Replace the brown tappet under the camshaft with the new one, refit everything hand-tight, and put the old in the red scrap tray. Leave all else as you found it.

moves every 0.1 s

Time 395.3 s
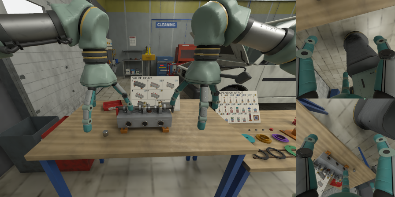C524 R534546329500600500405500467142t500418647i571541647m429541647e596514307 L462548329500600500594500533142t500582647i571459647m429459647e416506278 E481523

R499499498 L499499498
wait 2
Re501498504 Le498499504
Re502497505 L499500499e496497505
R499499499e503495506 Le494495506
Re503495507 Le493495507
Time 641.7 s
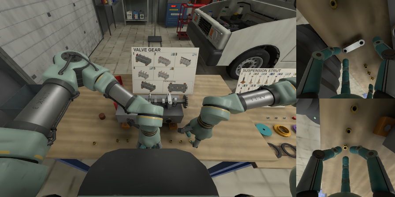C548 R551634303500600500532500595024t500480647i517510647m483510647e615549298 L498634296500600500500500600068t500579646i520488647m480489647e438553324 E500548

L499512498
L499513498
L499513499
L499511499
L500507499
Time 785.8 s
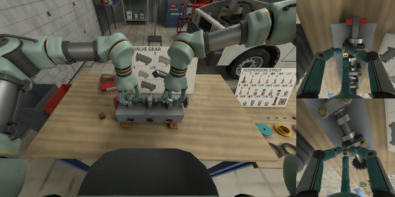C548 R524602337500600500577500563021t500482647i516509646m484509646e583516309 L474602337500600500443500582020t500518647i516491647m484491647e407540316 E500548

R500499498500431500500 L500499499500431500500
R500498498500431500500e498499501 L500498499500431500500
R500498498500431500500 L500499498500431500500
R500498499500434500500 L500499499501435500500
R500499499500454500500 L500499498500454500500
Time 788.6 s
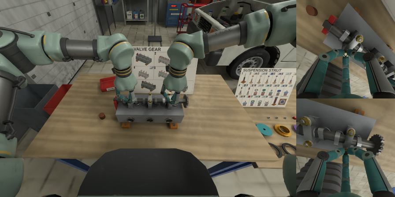C548 R524602337500600500592500461008t500489647i511506646m489506646e583516310 L474603337500600500546500589008t500512646i510494647m489494646e408535315 E500548

R501499499500567500500 L500498499500567500500
R501499498500568500500 L500498499500567500500
R500499498500568500500e498500501 L500499499500567500500
R500499498500567500500 L500498499501567500500
R500499498500567500500 L500498499501567500500
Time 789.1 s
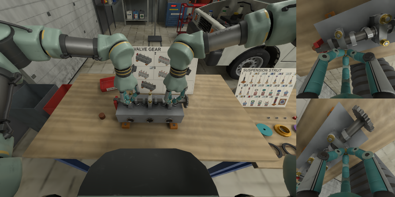C548 R524602337500600500516500401008t500489647i511506646m489506646e583516309 L474603337500600500600500509008t500512646i510494647m489494646e409531314 E500548

R500499498500567500500 L500498499501568500500
R500499498500567500500 L500499499500568501500
R500499498500567500500 L500498499500568501500
R500499498500567500500e497500501 L500498499500567500500
R500499498500567500500 L500498498500567500500
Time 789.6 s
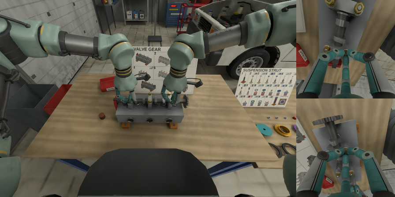C548 R524603336500600500425500433008t500489647i511506646m489506646e583516310 L474603337500600500560500420008t500512646i510494646m489494646e410527313 E500548

R500499498500567500500i489492493 L500499498500567500500
R500499498500567500500 L500499499500568500500
R500499498500564500500 L500499499500564500500
R500499498500545500500 L500498499500545500500
L500498499500523500500
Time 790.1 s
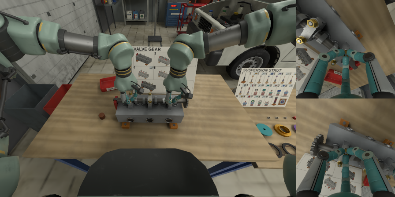C548 R524603336500600500402500521008t500489647i511506646m489506646e583516310 L474603337500600500471500404008t500512646i510494647m489494646e410525313 E500548

R500498499500507500500
hold
Li489508493m513505493
Rt500508496i491494495m508495495 Lt500493496i491506495m510504495
R499499499500497500500t500503499i497498499m503498499 L500498498500497500500t500498499i497502499m503502499
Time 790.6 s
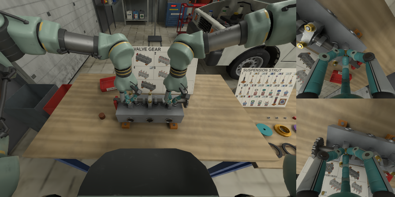C548 R524602336500600500404500527008t500489647i511506646m489506646e583516310 L474603337500600500465500406008t500512646i510495647m490494646e410525313 E500548

R499499498500493500500t500499500i501500500m499500500 L500498498500493500500t500501500i500499500m499500500
R500499498500484500500t500498500i502501500m498501500 L500499498500484500500t500502500i502499500m498499500
R500499498500474500500t500497500i503502500m497502500 L500499499500474500500t500503500i503498500m497499500
R500499499500458500500t500496500i504502500m497503500 L500499499500458500500t500504500i503498500m496498500
R500499499500445500500t500495500m496503500e498500501 L500499499500445500500i504498500
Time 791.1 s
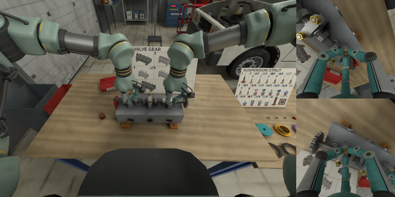C548 R524603336500600500400500498015t500485647i514508647m486508646e583516310 L474603337500600500493500400016t500516647i513493647m486493647e410525313 E500548

R500499499500436500500m498501500 L500499499500436500500
R500498499500432500500i501501500 L500499499500432500500t500501500
R500499499500431500500 L500499498500431500500
R500499499500431500500 L500499498500430500500
R500499499500431500500 L500499498500431500500
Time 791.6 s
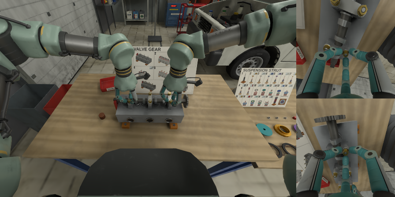C548 R524603336500600500447500415021t500481647i516509647m484509646e583516310 L474603337500600500580500440021t500518647i516491647m484491647e409528314 E500548

R500498499500430500500 L500499499500431500500
R500498499500430500500e498499500 L499498499501431500500
R500499498500431500500 L499499499500430500500
R500499498500431500500 L500499498500431500500
R500499498500431500500 L500499499500431500500
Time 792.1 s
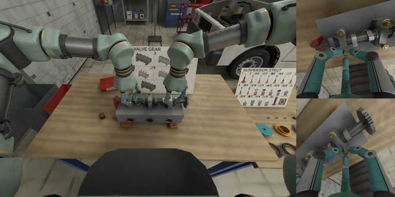C548 R524602336500600500546500411021t500481647i516509647m484509646e583515310 L474602337500600500592500539021t500518647i516491647m484491647e408532314 E500548

R500499499500431500500 L500499499500431500500
R500499499500431500500 L500499499500431500500
R500499499500431500500 L500499498500431500500
R500498499500430500500e499500501 L500499499500431500500
R500498499500430500500 L500499498500430500500
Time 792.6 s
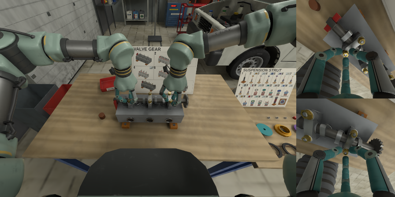C548 R524602336500600500600500495021t500481647i516509647m484509646e583516310 L474603337500600500513500599021t500518647i516491647m484491647e407537315 E500548

R500498499500431500500 L500498499500430500500
R500499499500431500500 L500499498500431500500
R500499499500431500500 L500499499500431500500
R500499499500431500500 L500499499500431500500
R500499498500431500500e498500501 L501498499500431500500
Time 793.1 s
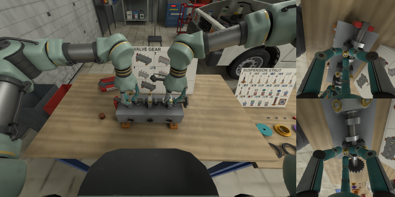C548 R524602337500600500555500584021t500481647i516509647m484509646e583516310 L474603337500600500421500561021t500518647i516491647m484491647e407542316 E500548

R500499498500431500500 L500499499500431500500
R500499498500434500500 L500499499500435500500
R500499499500453500500 L500499499500454500500
L500499499500476500500
hold
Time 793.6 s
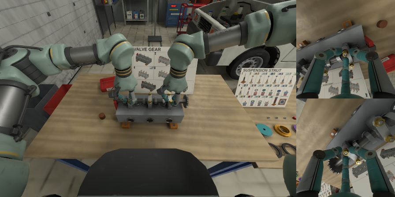C548 R524603336500600500476500597021t500481647i516509647m484509646e583516310 L474603337500600500401500485021t500518647i516491647m484491647e407548316 E500548

hold
R500499499500500500500
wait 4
R500498498500494500500t500506500i495497500m504498500 L500498498500495500500t500495500i494503500m505503500
R500498498500491500500 L500498498500493500500
R500498498500498500500t500506500m504498500 L500499498500501500500t500495500m505503500
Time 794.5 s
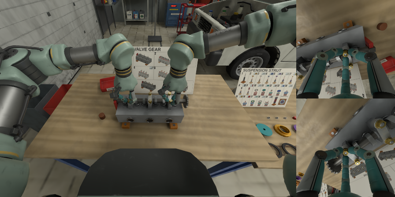C548 R524603336500600500470500596014t500485647i513507647m486508647e583516310 L474603337500600500402500480014t500515647i513493647m487493647e407548316 E500548

R500499499500513500500t500506500i495497500m504497500 L500499499500514500500t500495499i494503499m506503499
R500499499500531500500i499500499m504497500 L500499499500532500500t500497500i498501499m502500499
R500499499500545500500t500503498i497499498m502499499 L500499499500545500500t500496498i494504496m506503496
R500499499500556500500t500506496i493496496m506497496e497500501 L500499499500556500500t500493496i490507494m511505494
R500500499500562500500t500509494i488493493m510494493 L500499499500562500500t500490495i486509492m514507492
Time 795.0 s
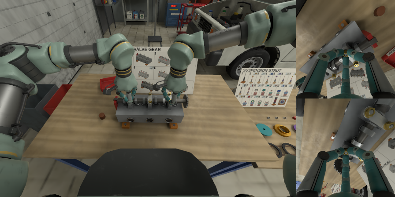C548 R524603336500600500515500599010t500488647i512507647m489507647e583516310 L474603337500600500404500526009t500513647i510494647m489494647e407545316 E500548

R500499499500566500500t500511494i486493492m511493493 L500499499501565500500i487508492
R500499499500567500500m511493494 L500498499501566500500t500491495
R500498499500567500500 L500498499500567500500
R500498499501567500500 L500498499500567500500
R500498499501567500500e497500501 L500498499500567500500
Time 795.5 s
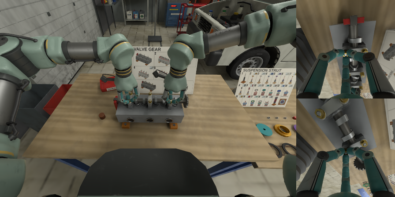C548 R524603336500600500591500541008t500489647i511506646m490507646e583516310 L474603337500600500469500595008t500512646i510494647m489494647e407539315 E500548

R500499499500568500500 L501498499500567500500
R500499499500568500500 L501498499500567500500
R501499499500568500500 L500498499500567500500
R501498498500567500500 L500498499501567500500
R501498498500567500500e498500501 L500499498501567500500
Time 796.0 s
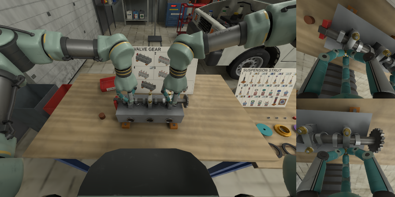C548 R524603337500600500583500444008t500489646i511506646m489507646e584516310 L474603337500600500564500577008t500512646i510494647m489495647e408534315 E500548

R500499498500567500500 L500498498500567500500
R500499498500568500500 L500498498500567500500
R500499498500568500500 L500498498500567500500
R500498498500567500500i487493493m511492493 L500498498500567500500
R500498498500567500500e497500501 L500498498500567500500
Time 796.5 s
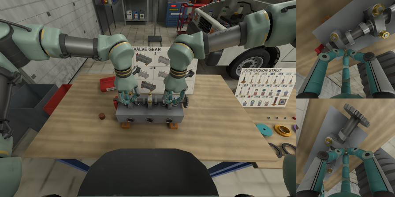C548 R524603336500600500497500400008t500489646i511506646m490506646e583516310 L474603337500600500599500487008t500512646i510494647m489495646e409530313 E500548

R500499498500567500500 L500499498500567500500i488509493m514505493
R500499498500568500500 L500498498500567500500
R500499498500568500500 L500498499500567500500
R500499498500567500500 L500499499500567500500
R500498498500567500500e497501501 L500499499500567500500
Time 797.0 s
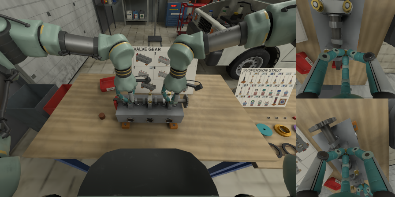C548 R524603336500600500414500450008t500489647i511506646m489506646e583516310 L474603337500600500543500410008t500512646i511495647m490494646e410527313 E500548

R500498498500567500500 L500499499500567500500
R499499499500564500500 L500498499500563500500
R499499499500545500500 L500498499500544500500i487507492m512507493
R500499499500524500500 L500498499500523500500
hold
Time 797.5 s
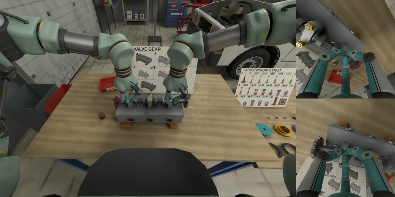C548 R524603336500600500403500526008t500489647i510506646m489506646e583516310 L474603337500600500466500406008t500512646i510495647m489494646e410525313 E500548

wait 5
L499498498
Ri489493494m512494493
hold
hold
R499498498500497500500t500505498i494496497m506496497 L500498498501497500500t500495498i493504497m507503497
R499498498500493500500t500499500i499500500m500499500 L500498498501493500500t500501500i499500500m501500500
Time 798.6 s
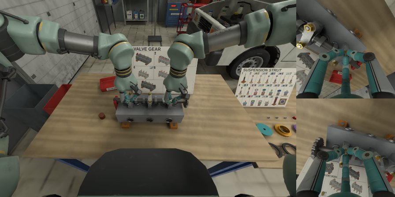C548 R524603336500600500404500527008t500489647i511506647m489506646e583516310 L474603337500600500466500406008t500512646i511494647m489494647e410525313 E500548

R499498498500484500500t500498500i501501500m499501500 L500498498500485500500t500502500i501499500m499499500
R500499499500474500500t500498500i502501500m498502500 L500498499500475500500t500503500i502499500m498499500
R500499499500458500500t500497499i504502499m497502499 L500499499500458500500t500504500i503498499m497499499
R500499499500444500500t500495500i504502500m496503500 L500499499500444500500t500503500i503498499m497499499
R500499499500435500500t500496500m497502500e498499501 L500499499500435500500
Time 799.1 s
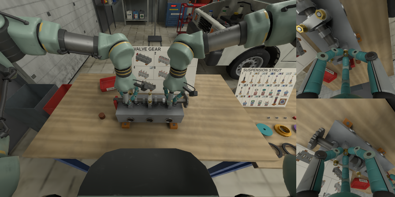C548 R524602336500600500402500481017t500484646i514508646m486508646e583516310 L474602337500600500511500401016t500517646i514492647m486492646e410526313 E500548

R500499499500432500500 L500499499500432500500t500501500i502498500m498499500
R500499499500431500500 L500499499500431500500m498499500
R500499498500431500500 L500499498501431500500
R500499498500431500500 L500499498501431500500t500501500
R500498498500431500500 L500499498500431499500
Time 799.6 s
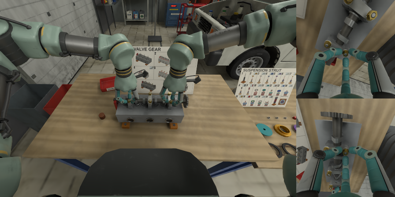C548 R524603336500600500456500410021t500481647i515509647m484509646e583516310 L474603337500600500586500449020t500518646i516491647m484491646e409529314 E500548

R500499499500431500500 L500499499500431499500
R500499499500430500500e498500501 L499499499500430499500
R500499499500430500500 L499499499500430500500e501506502
R500498499500431500500 L500498499500431500500
R500498499500431500500 L500498498500431500500
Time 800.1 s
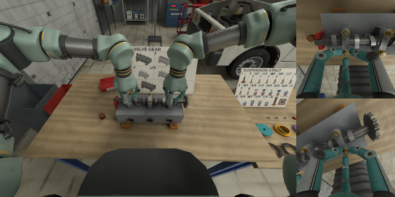C548 R524603336500600500564500423021t500481647i515509647m484509646e583516310 L474603337500600500582500557021t500519646i516490647m484491646e408532314 E500548

R500499499500431501500 L501499498500431500500
R500499499500431501500 L500499499500431500500
R500499499500431500500 L500499499500431500500
R500499498501431500500e497500501 L500499499500431500500
R500499498500430500500 L500499498500431500500
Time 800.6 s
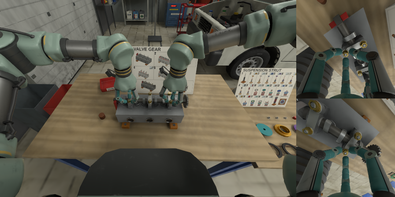C548 R524603337500600500599500516021t500481647i515509647m484509646e583516310 L474603337500600500492500600021t500519646i516490647m484491646e407536315 E500548

R500499498500430500500 L500499499500431500500
R500498499500431500500 L500499499500430500500
R500499499500431500500 L500499499500430500500
R500499499500431500500 L500499499500431500500
R500499499500431500500 L500499498500431500500
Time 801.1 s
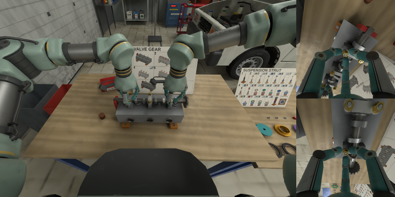C548 R524603336500600500536500593021t500481647i515509647m484509646e583516310 L474603337500600500410500544021t500519646i516490647m484491646e407542316 E500548

R500498499500434500500e498500501 L500499499500435500500
R500499499500454500500 L500498499500454500500
R500499499500476500500 L500499499500476500500
hold
hold
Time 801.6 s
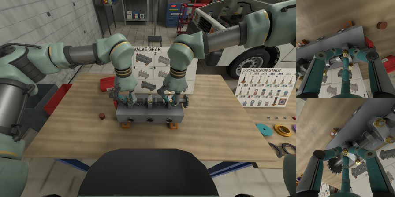C548 R524603337500600500475500597021t500481647i515509647m484509646e583516310 L474603337500600500401500483021t500519646i516490647m484491646e407546316 E500548

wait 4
L501499498
hold
hold
hold
R500499499500497500500t500505500i496498500m503498500 L500499499500496500500t500496500i496502500m503501500
R500499499500495500500i496497500m504498500 L499499499500495500500i496503500m504502500
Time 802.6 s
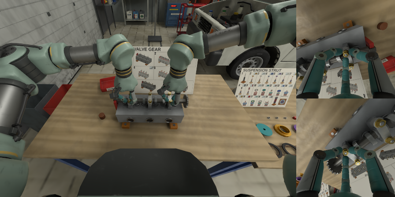C548 R524603337500600500475500597019t500482647i515509647m484509646e583516310 L474603337500600500401500483020t500518646i515491647m484491646e407546316 E500548

R500499498500503500500t500506500i495497500 L499499499500502500500t500496500i496503500
R500499498500515500500t500506500i495497500m504498500 L500499499500515500500t500496500i495503500m504502500
R500499498501532500500t500501500i495497500m504498501 L500499499500532500500t500496500i495503500m504502500
R500499499501545500500i499500499m504498500 L500499499500545500500t500496500i499500499m504502500
R500499499500555500500t500509495i489494493m509494494 L500499499500555500500t500496498i494504496m506503497
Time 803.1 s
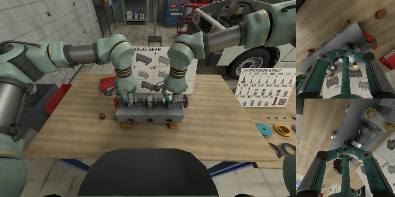C548 R524603337500600501511499599011t500487647i512506648m489507648e583516310 L474603337500600500402500519011t500513647i511493647m488494647e407544316 E500548

R500500499500559500500t500518491i479489486m518489487e497502502 L500500499500560500500t500488493i484510489m516508490
R500499499500562500500t500523486i472485479m524485480 L500500499500562500500t500481488i475515482m524513482
R500499499500563500500t500522487 L500499499500563500500t500480488i474516481m525514481
R500498499500563500500m523485482 L500498498500563500500
R500498499500563500500e498500501 L500498499501563500500i476515481m524513482
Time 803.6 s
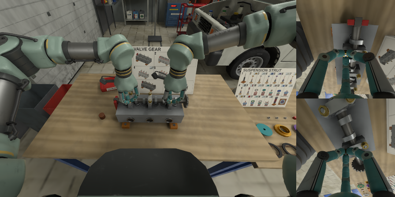C548 R524603336500600500586500551007t500489646i510505646m490506646e583516310 L474603337500600500456500590007t500511646i509494646m489495646e407539315 E500548

R500498499501563500500 L500498499500564500500
R500498499501563500500 L501498499500564500500
R500498498500563500500 L501498498500564500500
R500498498500563500500 L500498498500563500500
R500498498500563500500 L500498498500563500500
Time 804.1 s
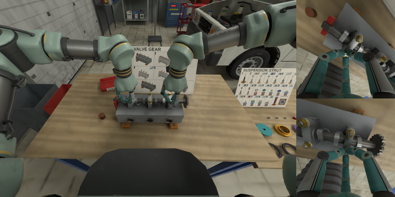C548 R524603336500600500592500460007t500489646i510506646m490506646e583516310 L474603337500600500548500588007t500511646i509494646m489494646e408534314 E500548

R500498498500563500500e498500501 L500498498500563500500
R500498498500563500500 L500498498500564500500
R500498498500563500500 L500498498500564500500
R500498498500563500500 L500498498500564500500
R500498498500562500500 L500498498500563500500
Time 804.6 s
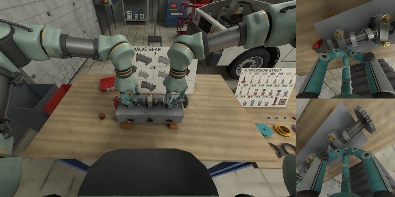C548 R524603336500600500530500405007t500489646i510506646m490506646e583516310 L474603337500600500598500520007t500511646i509494646m489494646e409530314 E500548

R500498498500562500500 L500499498500563500500
R500498498500563500500e497500501 L500498498500563500500
R500498498500563500500 L500498498500564500500
R499498498500562500500 L500498498500563500500
R499498498500557500500 L500498498500558500500
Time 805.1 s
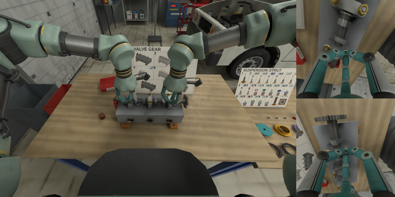C548 R524603336500600500441500419007t500489646i510505646m490506646e583516310 L474603337500600500573500432007t500511646i509494646m490494646e410527313 E500548

R499498498500552500500 L499498498500552500500
R499498498500545500500 L499498498500544500500i477516482m525512482
R499498498500539500500 L499498498500538500500
R499498498500532500500 L500498499500532500500
R499498498500527500500 L500498499500527500500
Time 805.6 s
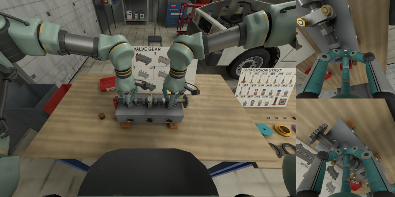C548 R524603336500600500403500477007t500489646i511504646m491508646e583516310 L474603337500600500512500401007t500511646i509494646m489495646e410526313 E500548

R499498498500521500500i472488481m521483482 L499498499500521500500
R499498498500515500500 L499498499500515500500
R499498498501509500500 L499498499500509500500
hold
Ri472489480m521482482
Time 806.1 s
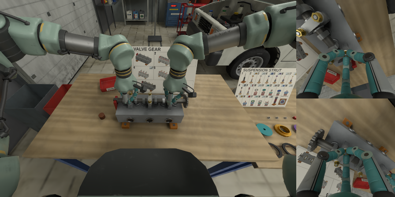C548 R524603336500600501400500495007t500489646i511504647m491508646e583517310 L474603337500600500494500400007t500511646i509493646m489495646e410525313 E500548

hold
hold
L499498498501508500500i478518482m526510482
Ri472489480m520481482 L499498498501516500500
L499498499500523500500
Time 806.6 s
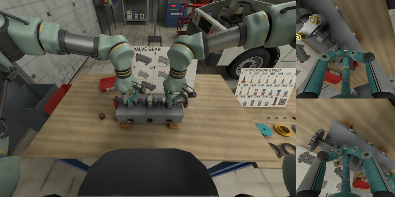C548 R524603336500600501400500495007t500489646i511504646m490507646e583517310 L474603337500600501483501401007t500511646i509493646m489495646e410525313 E500548

L499498499500524500500
L499498499500524500500
L499498499500523500500
L499498499500517500500i480520482m527508481
hold
